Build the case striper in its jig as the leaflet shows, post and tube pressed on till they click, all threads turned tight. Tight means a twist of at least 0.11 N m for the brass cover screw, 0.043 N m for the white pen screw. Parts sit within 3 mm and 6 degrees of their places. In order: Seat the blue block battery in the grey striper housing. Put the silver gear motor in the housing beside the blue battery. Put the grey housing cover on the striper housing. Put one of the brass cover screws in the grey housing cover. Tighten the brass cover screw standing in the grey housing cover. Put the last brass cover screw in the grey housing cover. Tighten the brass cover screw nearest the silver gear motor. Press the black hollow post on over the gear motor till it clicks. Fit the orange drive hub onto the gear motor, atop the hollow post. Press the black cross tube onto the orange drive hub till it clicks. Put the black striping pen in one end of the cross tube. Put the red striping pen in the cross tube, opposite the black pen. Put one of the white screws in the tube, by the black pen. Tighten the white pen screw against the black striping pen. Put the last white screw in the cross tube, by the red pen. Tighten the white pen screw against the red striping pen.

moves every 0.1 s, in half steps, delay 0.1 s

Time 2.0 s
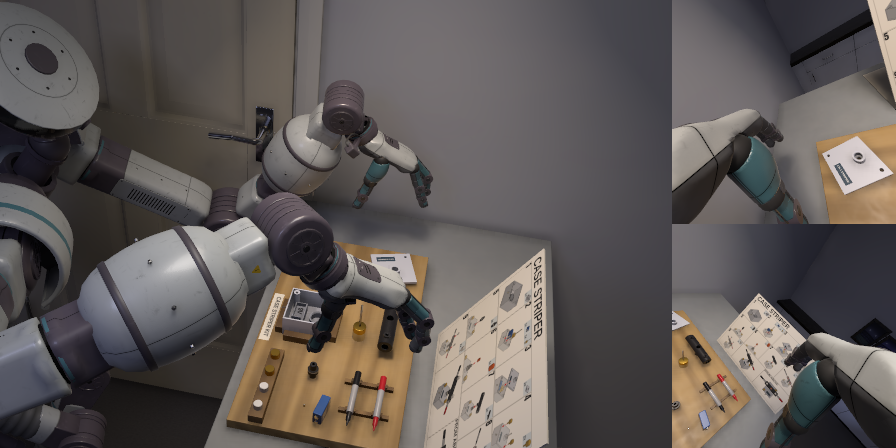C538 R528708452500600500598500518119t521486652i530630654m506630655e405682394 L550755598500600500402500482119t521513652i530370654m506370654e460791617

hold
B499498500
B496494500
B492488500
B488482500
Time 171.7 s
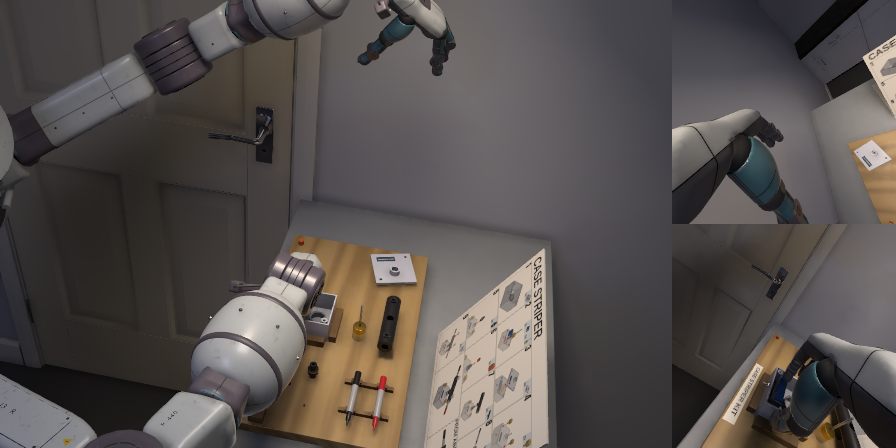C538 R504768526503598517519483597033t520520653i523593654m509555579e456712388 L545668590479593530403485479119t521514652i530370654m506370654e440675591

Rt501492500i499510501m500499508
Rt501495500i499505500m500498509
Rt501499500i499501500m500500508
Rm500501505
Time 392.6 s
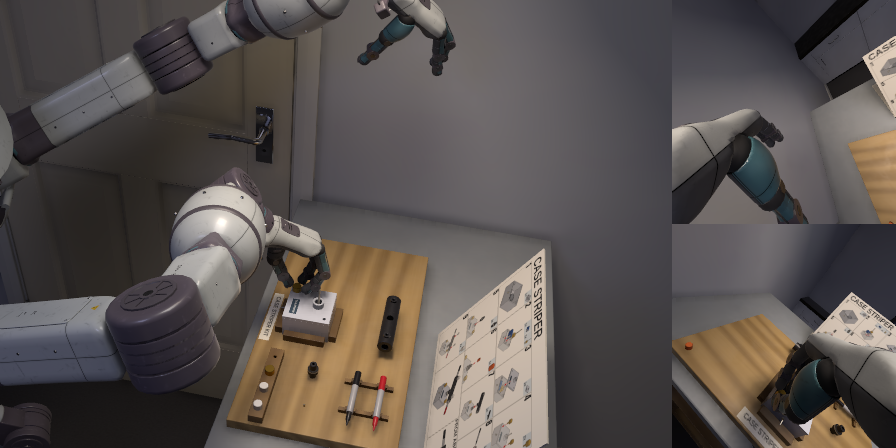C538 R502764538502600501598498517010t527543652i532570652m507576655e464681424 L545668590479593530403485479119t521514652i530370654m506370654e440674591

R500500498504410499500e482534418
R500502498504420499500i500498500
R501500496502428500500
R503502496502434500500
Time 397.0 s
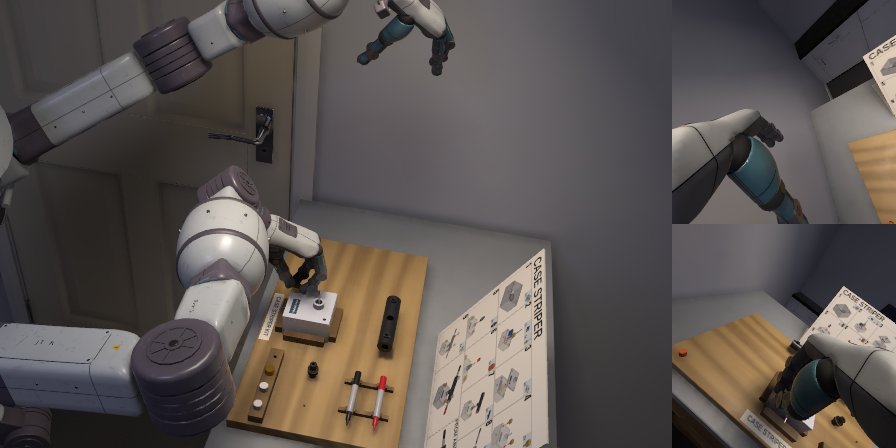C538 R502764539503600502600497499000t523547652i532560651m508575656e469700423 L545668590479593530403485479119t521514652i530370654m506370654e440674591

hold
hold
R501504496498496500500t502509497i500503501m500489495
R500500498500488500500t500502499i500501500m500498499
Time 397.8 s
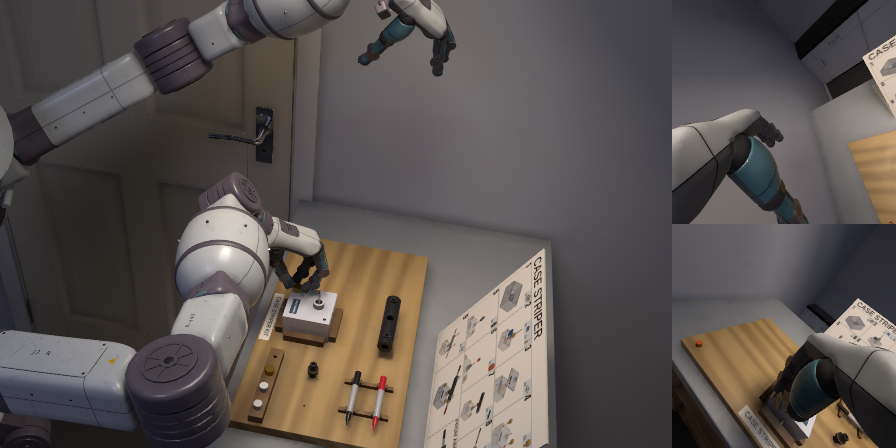C538 R502764538503600502597496522004t523545653i532562651m508576656e468701417 L545668590479593530403485479119t521514652i530370654m506370654e440674591

R504502491500410500500t500497500i500504500m500504500e473510426
R503502492502416500500t499495500i501510501m500502499e478512443
R503504496502422500500t498494500i501513502m501500499e485520459
R503502496502426500500t499497500i501514503
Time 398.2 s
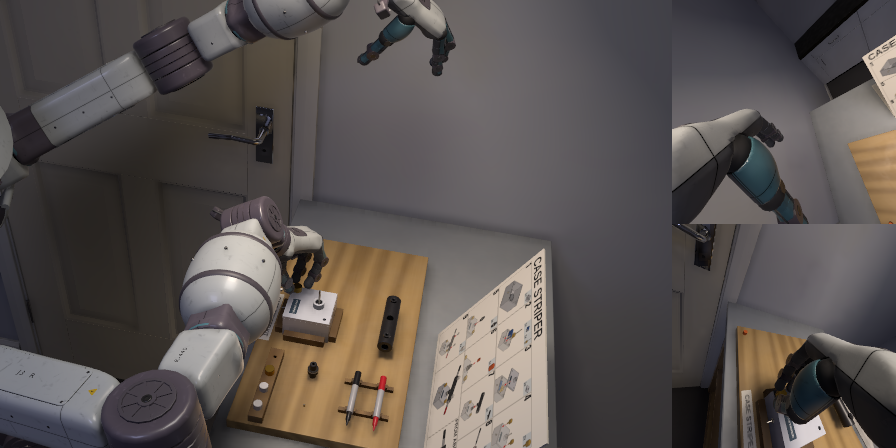C538 R502764537502600503567496574013t523541653i533570652m508579655e464703404 L545668590479593530403485479119t521514652i530370654m506370654e440674591

R502502498502428502500i500508502
R502500498502430502500i500500501
R502500500502430500500i500497500
R502498502502428500500e516548523
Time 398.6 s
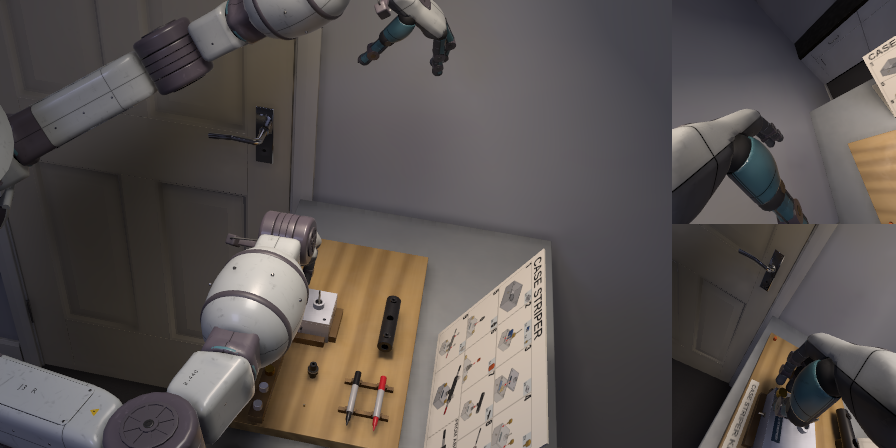C538 R502764537501600504524496597019t522539653i533579655m509578655e463711401 L545668590479593530403485479119t521514652i530370654m506370654e440674591

R502500502500432502500
R502498502500442502500
R500500502500462502500
R500500500500482500500
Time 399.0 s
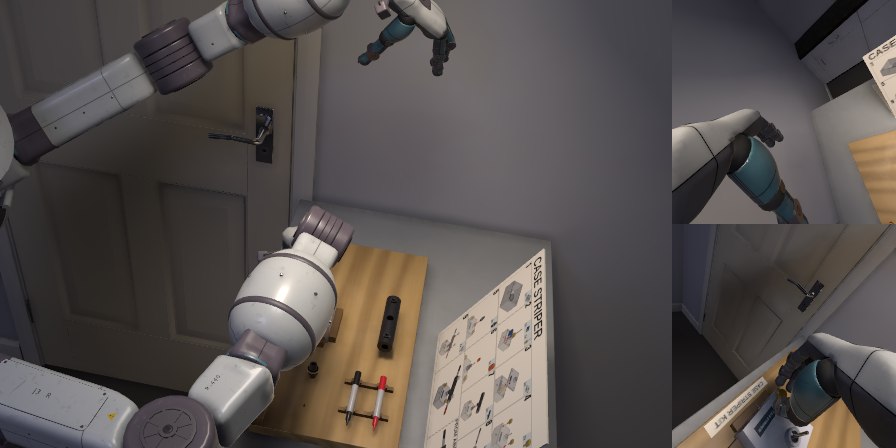C538 R503764537499600505480495598018t522539653i533577655m509578655e467719407 L545668590479593530403485479119t521514652i530370654m506370654e440674591

hold
hold
R500502498t499499500i500499500m500498499
R502506498t499502500i500496500m500495499
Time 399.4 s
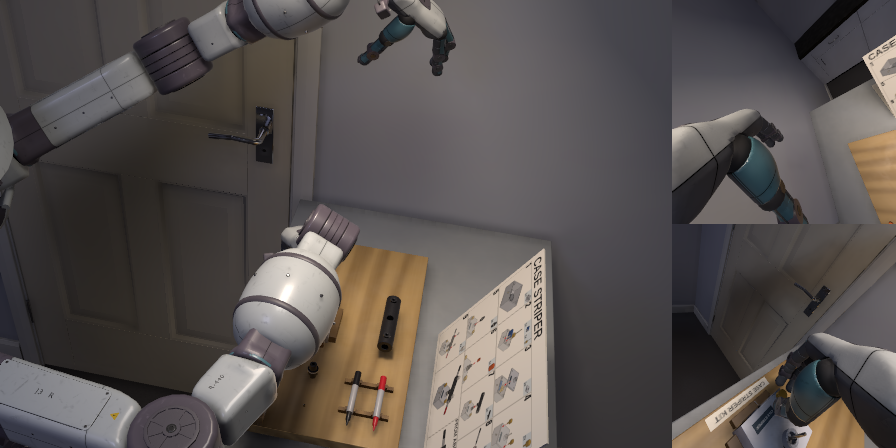C538 R502764537499600504476495597018t522539653i533577655m509578655e468721409 L545668590479593530403485479119t521514652i530370654m506370654e440674591

R502508500t500503501i500495500m500494500
Ri500495500m500499500
R500504500t500504500i500495500m500501500
R500506498500504500500t500506500i500494500
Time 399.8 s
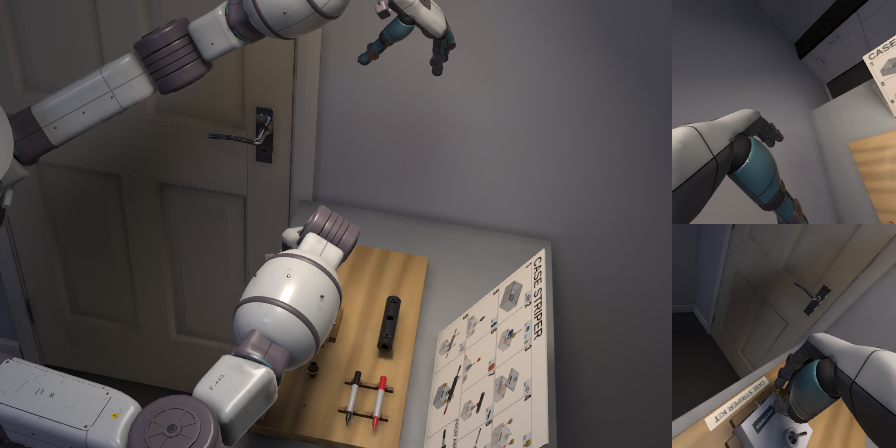C538 R503764537499600504476496597012t521541654i534572655m509574655e468721409 L545668590479593530403485479119t521514652i530370654m506370654e440674591

R500506500500522500500t500506500i500500499e490484478
R500506500502542500500t500506499i500501499
R498508500502558500500t501507498i499494499m500496499
R498508502502566500500t503517494i498487497m499491496e480456464
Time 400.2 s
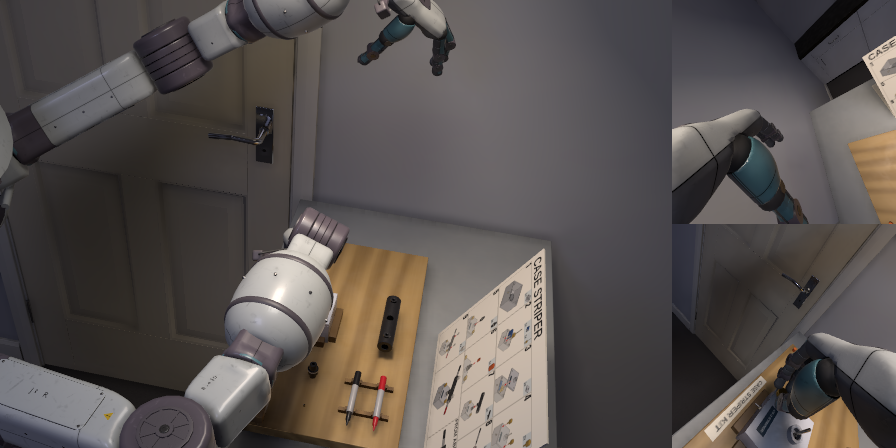C538 R503764537500600504495496600009t520544654i534572655m509576655e466718406 L545668590479593530403485479119t521514652i530370654m506370654e440674591

R498508502502570500500t506527490i496482494m499486494e482446474
R500508502502566500500t507530487i496483493m499485493e486450487
R500508500502558500500t509531488e491460494
R502506500502538498500m498485493
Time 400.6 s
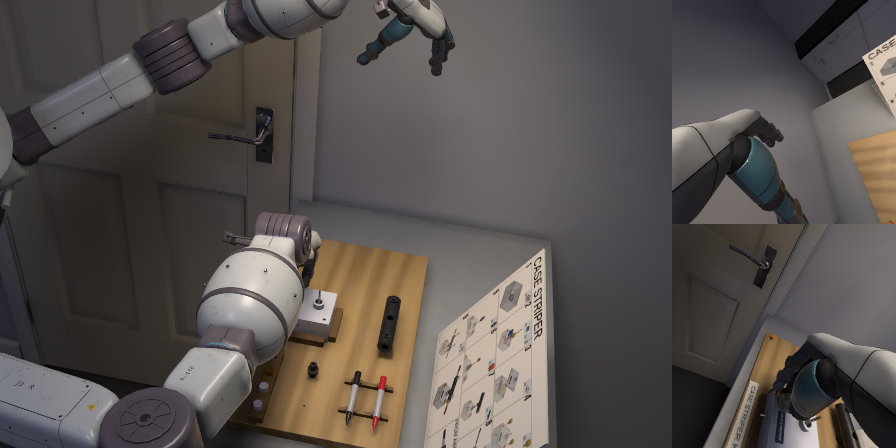C538 R502765537501600504541496591003t516546653i534566654m510574654e463709401 L545668590479593530403485479119t521514652i530370654m506370654e440675591

R502506500500518498500t512530488
hold
hold
R502504500t511525490i496488495m500488495
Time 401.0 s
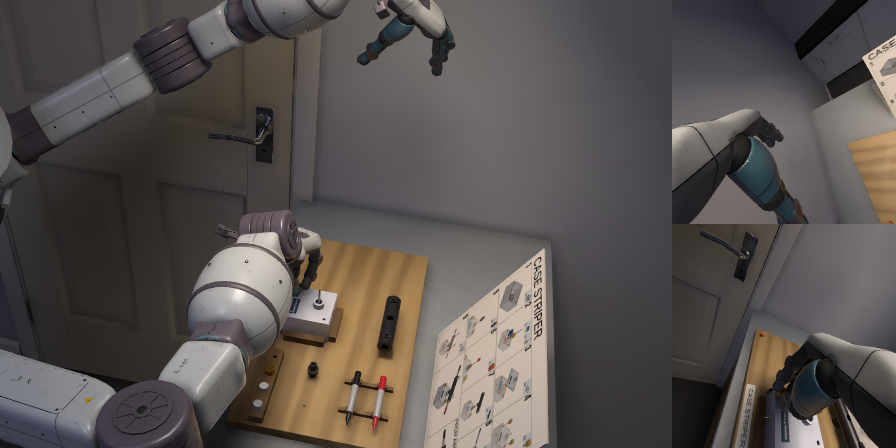C538 R502765537502600504551495586001t516547652i535566654m508572654e462705401 L545668590479593530403485479119t521514652i530370654m506370654e440674591

R500500498t505511497i498495498m500495498
Rt500499500i500501500m500501500
hold
Rt500499500
R500498498i500501500m500501500
R501486496500504500500t501498500i500502500m500502500
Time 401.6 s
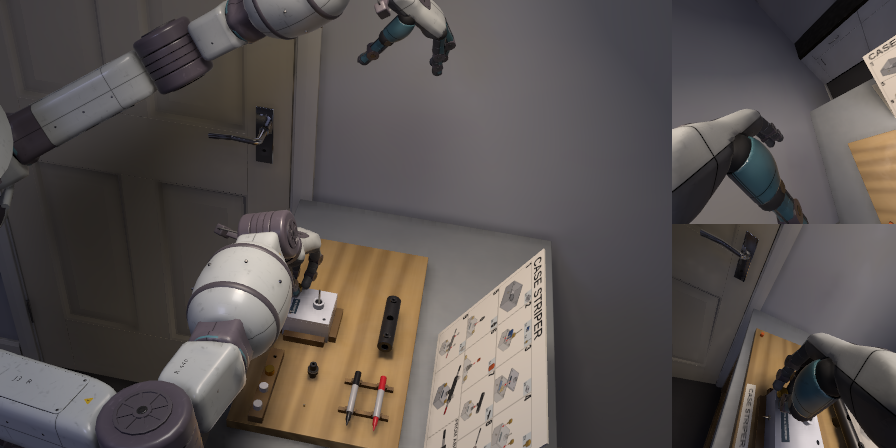C538 R502765537502600504551495586005t515545653i535567654m508574654e462705401 L545668590479593530403485479119t521514652i530370654m506370654e440674591

R499474492500508500500t502493500i500508500m500506500
R495470481500516500500t504492500i499512499m501509500
R492476468500524500500t504494501i499510500m501506501
R489482451500536498500t503497500i499504500m501501500e475472467
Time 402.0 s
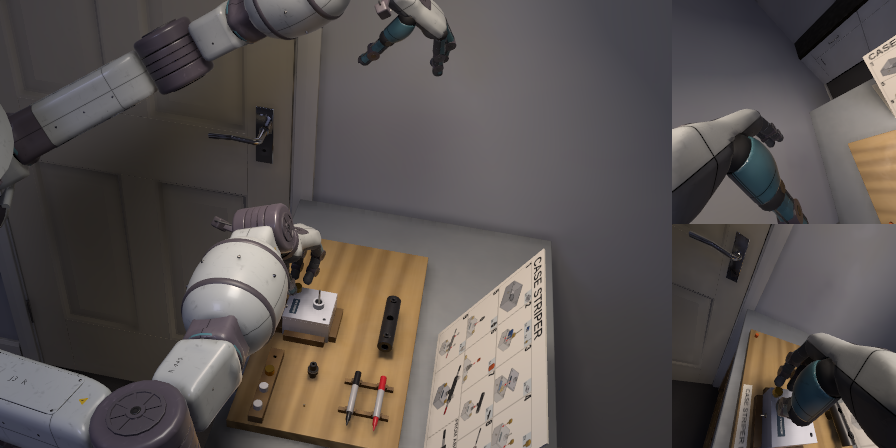C538 R501760534502600504558495581021t518539653i535577654m508582654e461703399 L545668590479593530403485479119t521514652i530370654m506370654e440674591

R488488441500546498500t502499500
R486496432500552498500m500497500
R485504428500556500500m500497500
R483510426500558498500e479494470
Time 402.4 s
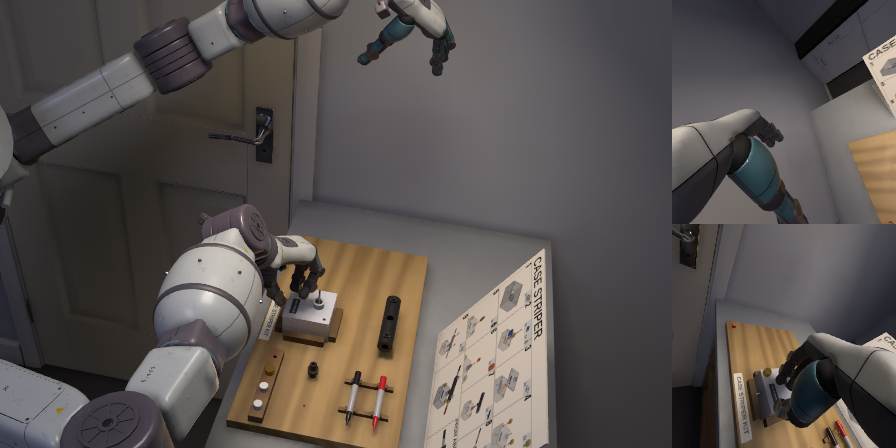C538 R499758522505600504581494558022t520537653i534579654m509581654e456699392 L545668590479593530403485479119t521514652i530370654m506370654e440674591

R483516426498558498500e484492479
R483520426498558498500e487494483
R483520428500556500500t501500500e490496490
R486518432500554498500
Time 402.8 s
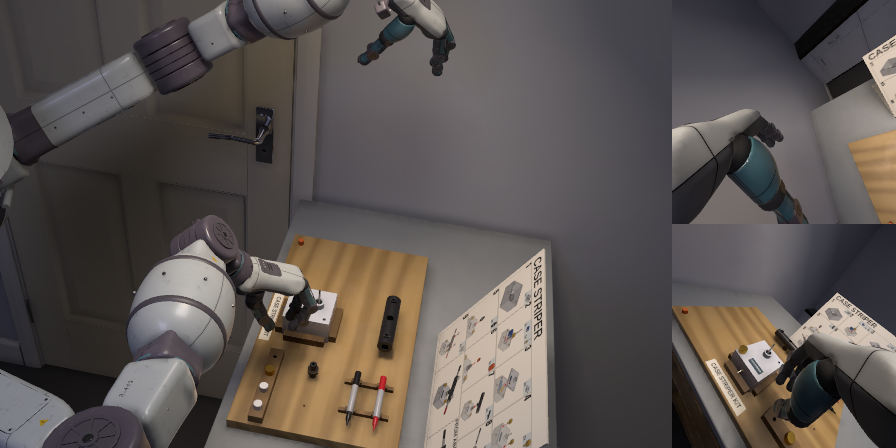C538 R495761507507600502598493521021t521537653i534579654m509579654e452698386 L545668590479593530403485479119t521514652i530370654m506370654e440674591

R487518437498550498500
R488520445498544500500
R490518453498536500500e500498502
R493512472498522500500e500496500
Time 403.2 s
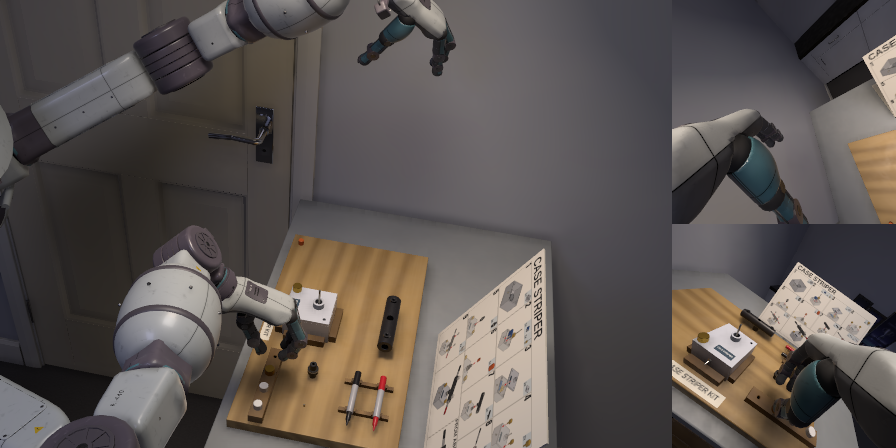C538 R493765494509600501599492487021t521537653i534579654m509579654e450699383 L545668590479593530403485479119t521514652i530370654m506370654e440674591

hold
hold
hold
R499514504498500502500
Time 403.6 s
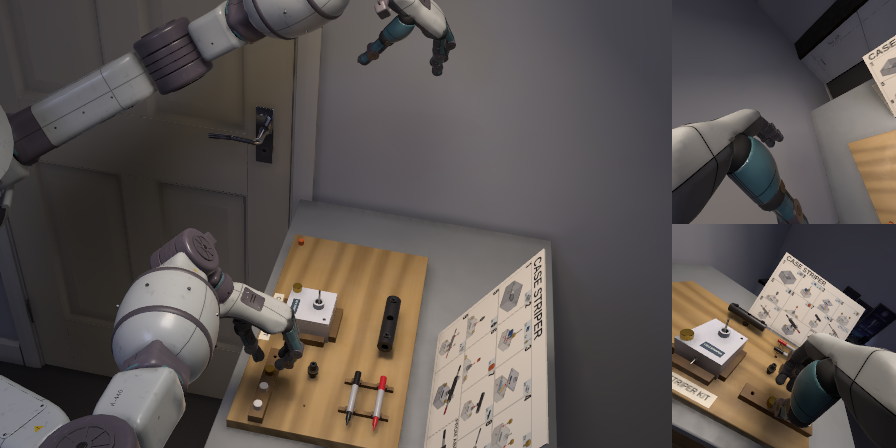C538 R492766492509600500598491481021t521537653i534579654m509579654e450699383 L545668590479593530403485479119t521514652i530370654m506370654e440674591

R499524506
R497530506498500502500
R497528504498500502500
R498526502
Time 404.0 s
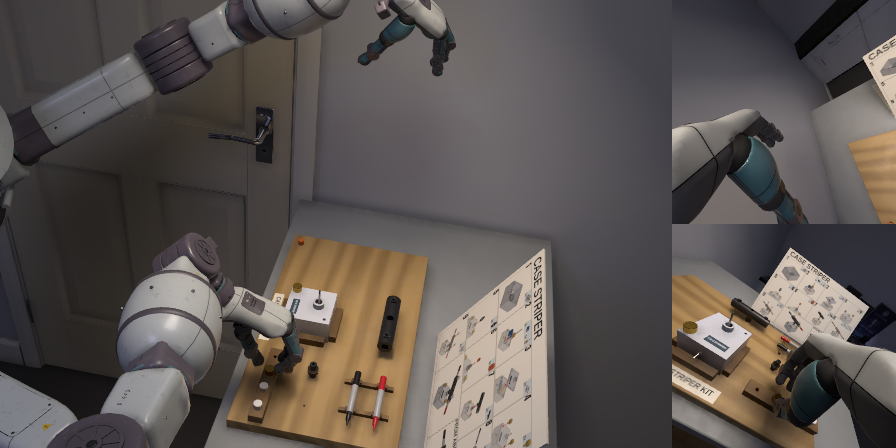C538 R492770493508600498598492481021t521537653i534579654m509579654e452701385 L545668590479593530403485479119t521514652i530370654m506370654e440674591

R500520500
R500512500
hold
hold
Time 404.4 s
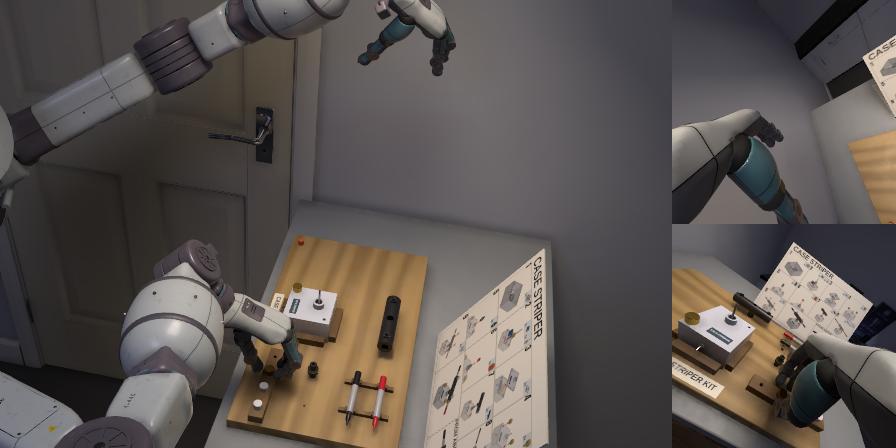C538 R492774493508600498598492481021t521537653i534579654m509579654e453703386 L545668590479593530403485479119t521514652i530370654m506370654e440674591

hold
Rt500502500i499498500m500497500
Rt500503500i499496500m500496500
R502500498m500495500
Rt500503500i500496500m500495500
Rt500503500i500496500m500495500
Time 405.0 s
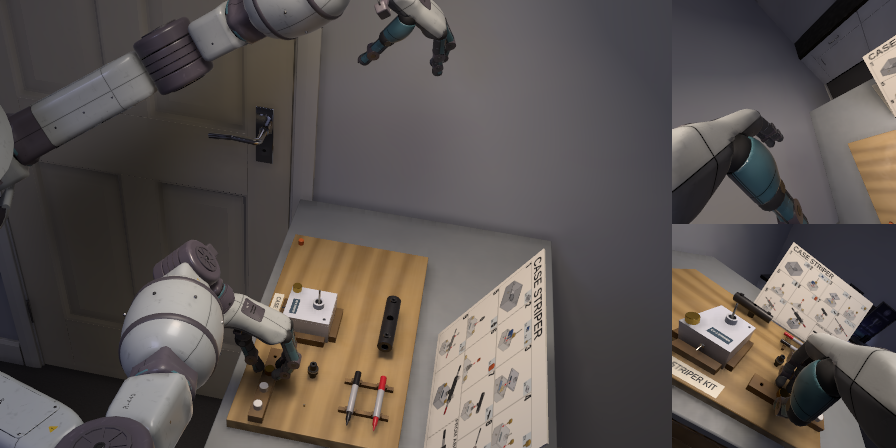C538 R492774493507600498598492481015t522540653i533576654m509575654e453703386 L545668590479593530403485479119t521514652i530370654m506370654e440674591

Ri500496500m500495500
Rt500498500i500496500m501500500
Ri500496500
Rt500502500i500501500m500498499
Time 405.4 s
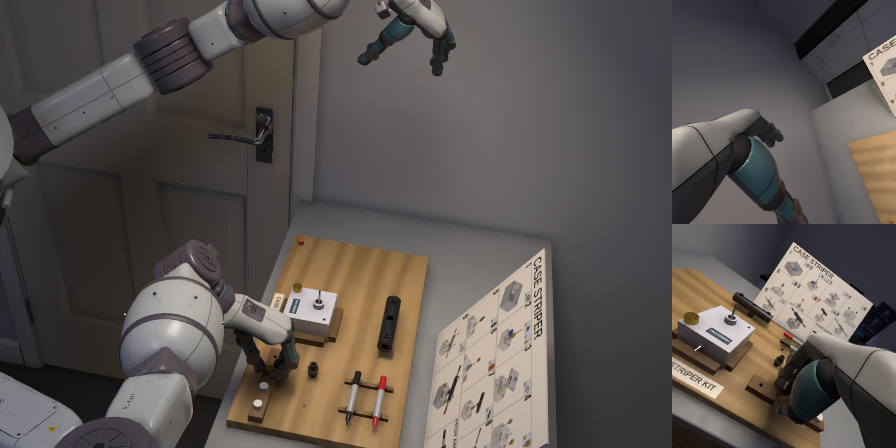C538 R492774493507600498598492481011t522540653i533572654m509571655e453703385 L545668590479593530403485479119t521514652i530370654m506370654e440674591

Rt500507499i500501500m499496499
Ri500499499
Rt500504499i500499499
R500494500t500504499
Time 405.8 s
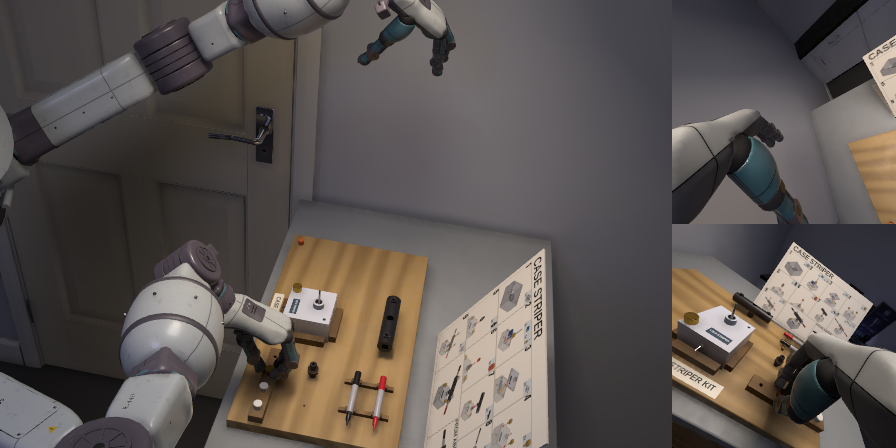C538 R492774493507600498598492481009t522542653i534572654m509571655e453703385 L545668590479593530403485479119t521514652i530370654m506370654e440674591

R500484502t500505499i499498500m500496499e498486502
R505474507500498500500m500496498e497478504
R510468512500496500500t500506498m500495498
R520468522500492500500t500507498i500497499
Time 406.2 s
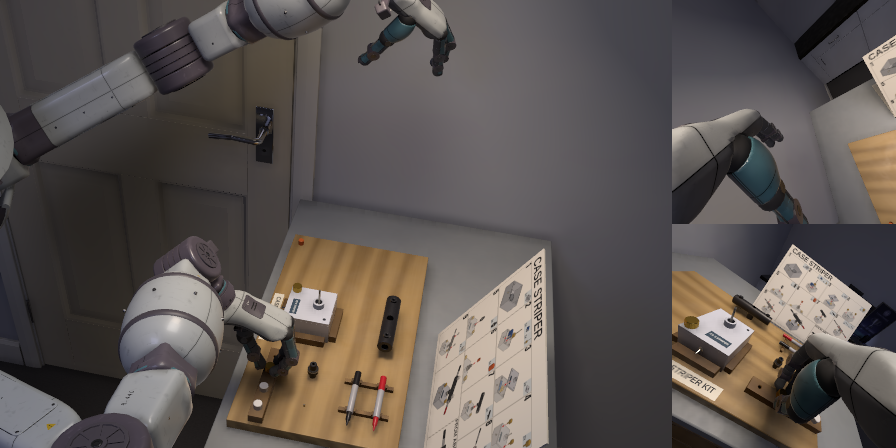C538 R492771493507600498598492481009t522541653i533571655m509571655e453701386 L545668590479593530403485479119t521514652i530370654m506370654e440674591

R532468534500488500500
R542468546500482500500
R549468556500480500500t500508498e516484533
R552470560500478500500e518482538
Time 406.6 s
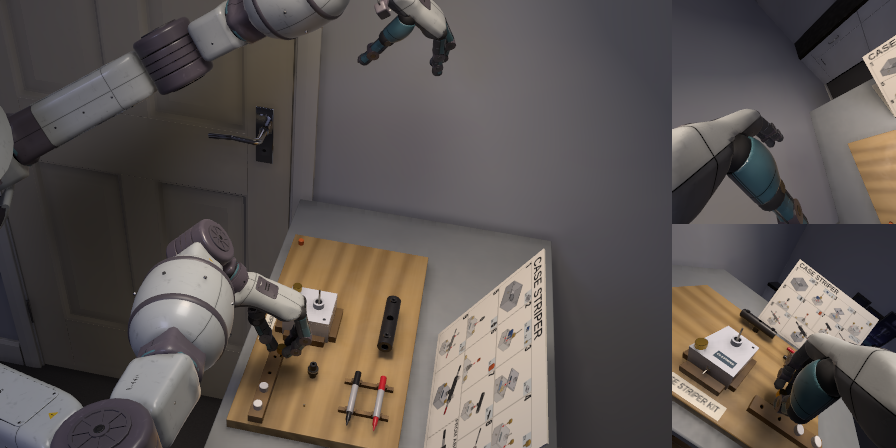C538 R498764500507600498599493489008t522542653i534570654m509570655e454698389 L545668590479593530403485479119t521514652i530370654m506370654e440674591

R554472561500476500500t500509498i499497499m499494498
R552478558500478498500
R548486551502480498500
R539494544502484498500
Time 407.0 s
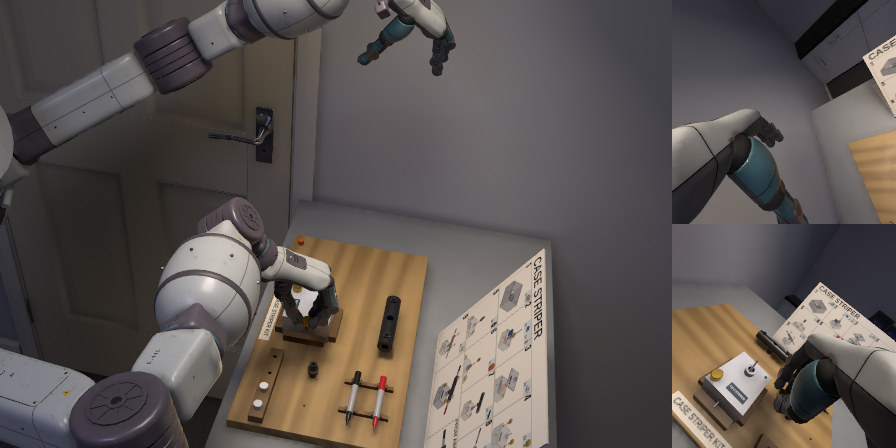C538 R509759512507600499600493505008t522542653i533570654m509570655e458696397 L545668590479593530403485479119t521514652i530370654m506370654e440674591

R529502532502488498500e509502516
R517508519502492498500
R509504508
R502502502500498500500
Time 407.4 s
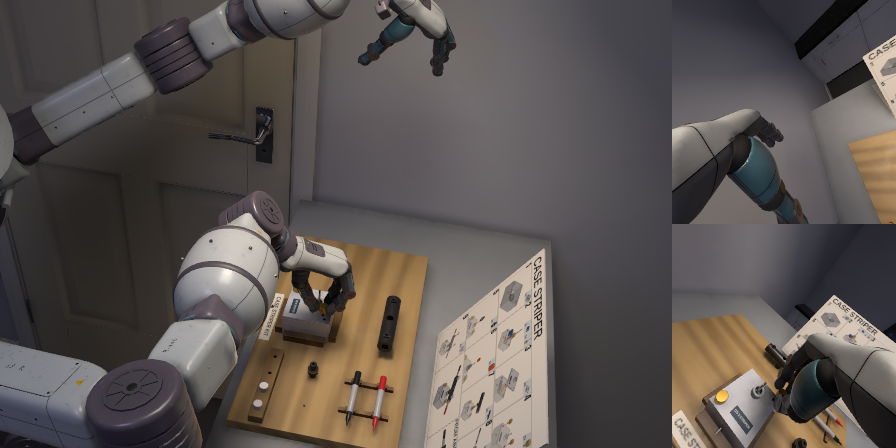C538 R515759519508600500599492514008t522542653i533571654m509570655e461696402 L545668590479593530403485479119t521514652i530370654m506370654e440674591

hold
Rt499509497
R500502498502500500500
R500506498
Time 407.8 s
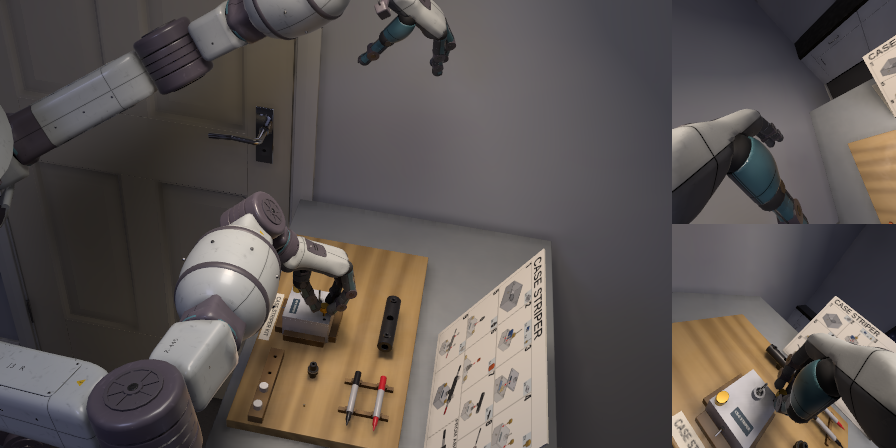C538 R516759519508600500599493515008t522542653i533570654m509570655e461696402 L545668590479593530403485479119t521514652i530370654m506370654e440674591

R501510496502500500500
R500510498
R500510500
R500510500
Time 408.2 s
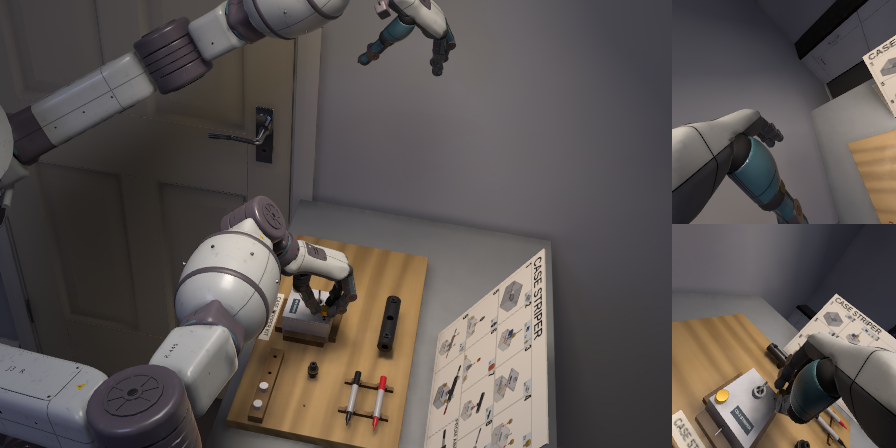C538 R516761519507600501599493515008t521542653i533570654m509570655e461698401 L545668590479593530403485479119t521514652i530370654m506370654e440674591

R500510500
R500510500
R500512500
R500512500
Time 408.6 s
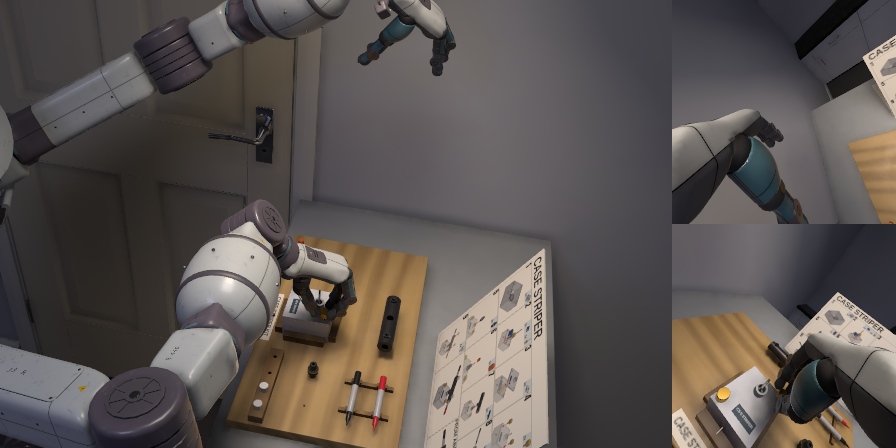C538 R516763519507600501599493515008t521542653i533570654m509570655e461699401 L545668590479593530403485479119t521514652i530370654m506370654e440674591

R500510500
hold
hold
R500502500500514500500
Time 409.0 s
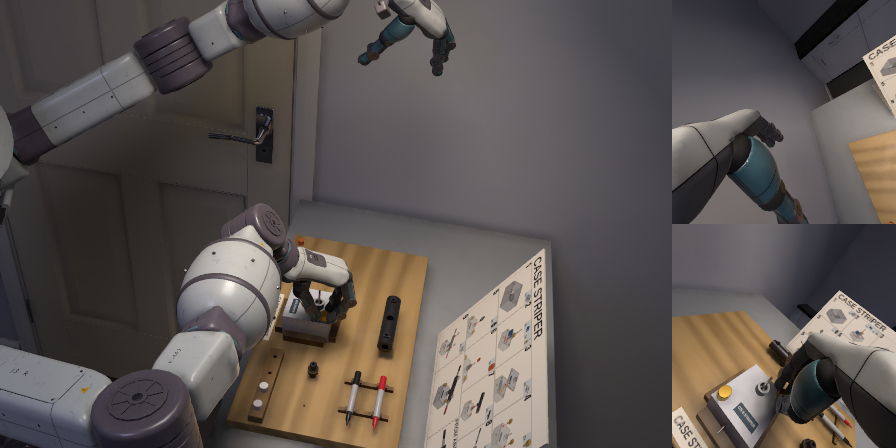C538 R516764519507600501599492515008t521542653i533571654m508570655e461700401 L545668590479593530403485479119t521514652i530370654m506370654e440674591

R500502500500534500500e512484535
R500502502500556500500
R500502502498570500500
R500502502498578500500t498507498m500495497e530488593
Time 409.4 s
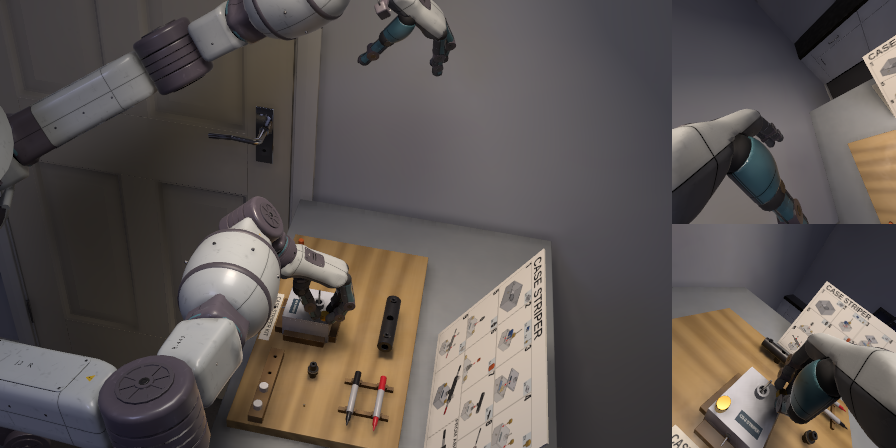C538 R516764519507600501600493494007t521542653i533571654m508570655e464698407 L545668590479593530403485479119t521514652i530370654m506370654e440674591

R500502502498578500500
R500502502496566499500e519484585
R500502502496548499500e507464572
R500500500496526499500
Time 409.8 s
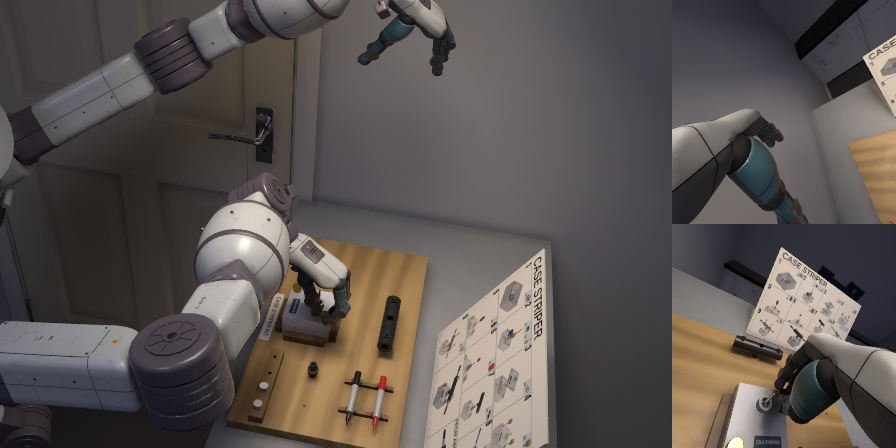C538 R516765519506600496583493445008t520542653i533570654m509570654e469696425 L545668590479593530403485479119t521514652i530370654m506370654e440674591

R500500500498510500500
hold
hold
R498500500500496500500t500504499i500499500m500497499
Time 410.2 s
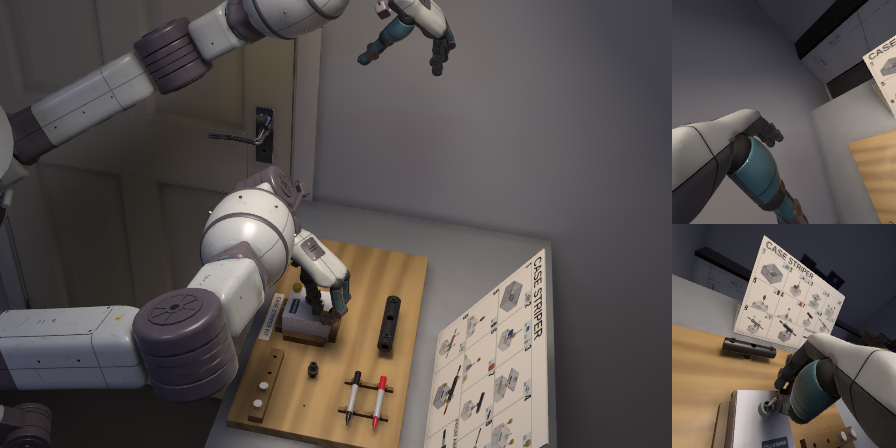C538 R516764519506600494576491436008t520542653i533570654m509571655e469692430 L545668590479593530403485479119t521514652i530370654m506370654e440674591

R498500500500488500500t500501500i500501500m500500501
R500498498502474502500t500499500m500501500e491492470
R501496496503458507500
R501494496504436509500t500499500i500501500m500501499
